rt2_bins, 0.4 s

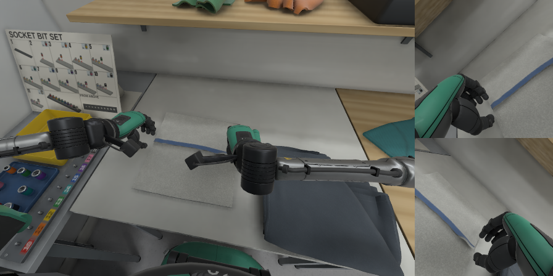R 404 -2 885, 20 2 -98, 97 14 20, 30, tips 15 24 125, 21 69 125, 4 69 125, -13 70 122, -27 72 109. L 410 258 886, 20 -3 -98, -97 14 -20, 30, tips 15 -25 125, 21 -69 125, 4 -69 125, -12 -70 122, -27 -72 109. Base. Head 10 45. Camera 136 14 1286, 60 12 -79, 17 -98 -2

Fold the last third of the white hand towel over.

0 128 128 128 128 128 128 175 128 128 128 128 128 128 128 128 128 128 128 128 128 128 128 128 128 128 128 128 128 176 128 128 128 128 128 128 128 128 128 128 128 128 128 128 128 78 117 127 128 128
